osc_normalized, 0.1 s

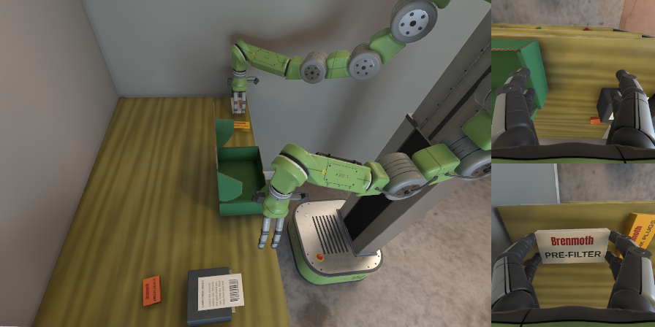R 554 -459 832, 0 0 -100, 0 100 0, 107, tips 18 -62 148, 18 61 148, -18 61 148, -18 -62 148. L 547 209 904, 14 0 -99, 0 100 0, 126, tips 19 74 147, 18 -74 147, -18 -74 147, -18 74 147. Base. Camera 679 528 1546, -13 -64 -76, -99 12 7

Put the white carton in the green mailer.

[-0.006, 0.123, 0.036, 0.000, 0.000, 0.000, -0.47, 0.000, 0.000, 0.000, 0.000, 0.000, 0.000, 0.000, 0.000, 0.000, 0.000, 0.000, 0.000, 0.000, 0.000, 0.000, 0.000, 0.000, 0.000, -1.00, 0.000, 0.000, 0.000, 0.000, 0.000, 0.000, 0.000, 0.000, 0.000, 0.000, 0.000, 0.000, 0.000, 0.000, 0.000]
